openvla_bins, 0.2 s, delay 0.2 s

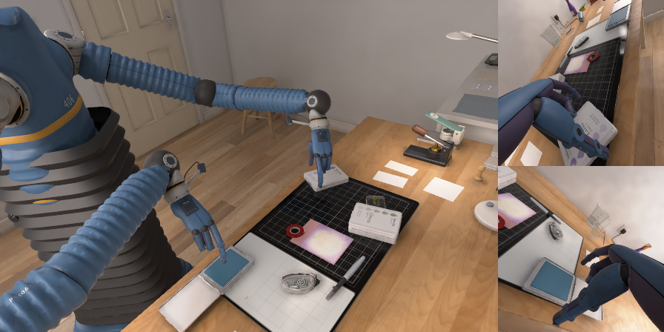R -99 204 842, 20 82 53, 59 33 -74, 74, tips 15 -20 141, 15 103 142, 7 34 80, -9 31 70. L 226 24 1122, 3 82 57, -9 -57 82, 74, tips 15 20 141, 15 -103 142, 6 -34 81, -9 -32 70. Camera 731, -12 -82 -57

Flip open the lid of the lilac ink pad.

147 107 152 141 134 117 163 128 128 128 128 128 128 128 128 128 128 128 128 128 128 128 128 128 128 163 128 128 128 128 128 128 128 128 128 128 128 128
